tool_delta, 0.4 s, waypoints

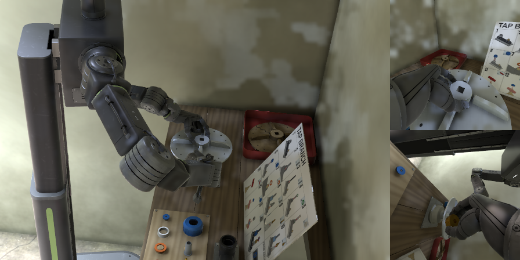R 85 1109 1309, 43 70 57, -78 -4 63, 22, tips 13 21 104, 20 54 106, 5 56 105, -9 36 47, -18 35 42. L 87 1149 1515, 44 74 -52, -77 1 -64, 30, tips 16 -9 105, 16 -65 106, 5 -38 53, -9 -36 47, -18 -35 43. Base. Camera 1279, 3 59 81, 100 -6 0

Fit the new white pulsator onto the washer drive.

R500500500500500500485t501512497i499494498m500494497r500500500l500500500 L492500509500500500485t503468492i501530490m500500500r500500500l500500500 B500500500
